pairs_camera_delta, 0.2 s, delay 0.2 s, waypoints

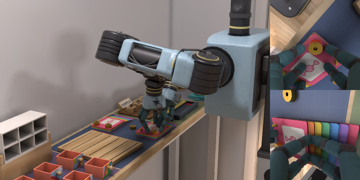R 102 127 1704, -27 94 -20, 42 30 86, 0, tips 19 -10 131, 19 1 127, -19 -2 126, -19 -15 130. L 68 137 1612, -1 93 36, -98 7 -18, 32, tips 19 24 131, 19 -24 131, -19 -24 131, -19 24 131. Base. Camera 1455, -1 -96 -29

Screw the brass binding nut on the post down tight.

R: position x=+0 y=+8 z=+2 rotation rx=+0.4 ry=+0.4 rz=-0.4 thumb thumb_x=+0 thumb_y=+5 thumb_z=-2 index index_x=+0 index_y=+2 index_z=+1 middle middle_x=+0 middle_y=+3 middle_z=+2 ring ring_x=+0 ring_y=+8 ring_z=-3 | L: position x=-8 y=+3 z=-1 rotation rx=-0.4 ry=-26.3 rz=-7.4 thumb thumb_x=+0 thumb_y=+0 thumb_z=+0 index index_x=+0 index_y=-1 index_z=+0 middle middle_x=+0 middle_y=+1 middle_z=+0 ring ring_x=+0 ring_y=+0 ring_z=+0 | base forward=+0 left=+0 turn_left=+0.0
